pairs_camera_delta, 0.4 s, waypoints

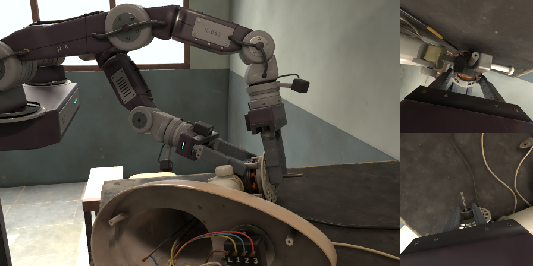R 163 86 766, 19 98 7, -41 15 -90, 32. L 100 66 791, 87 37 -34, 41 -14 90, 77. Camera 374, 0 -95 -30

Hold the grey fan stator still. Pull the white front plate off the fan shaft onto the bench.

R: position x=+14 y=-2 z=-8 rotation rx=-0.9 ry=+0.1 rz=-2.2 grip=-32 | L: position x=+0 y=+0 z=+0 rotation rx=+0.4 ry=+0.0 rz=-0.1 grip=-10
